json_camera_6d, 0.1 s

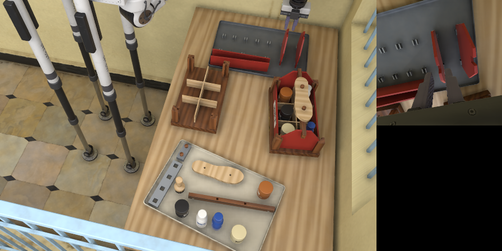R 435 -423 1555, 0 52 85, 97 20 -12, 20. Base. Camera 1279, 0 -52 -85
{"arm": {"position": [0.435, -0.423, 1.555], "rotation": [0.231, -0.828, 0.510, 0.973, 0.195, -0.123], "gripper": 0.020}, "base": [0.000, 0.000, 0.000]}

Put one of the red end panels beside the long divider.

{"arm": {"position": [0.435, -0.420, 1.559], "rotation": [0.229, -0.828, 0.512, 0.973, 0.195, -0.121], "gripper": 0.020}, "base": [0.000, 0.000, 0.000]}
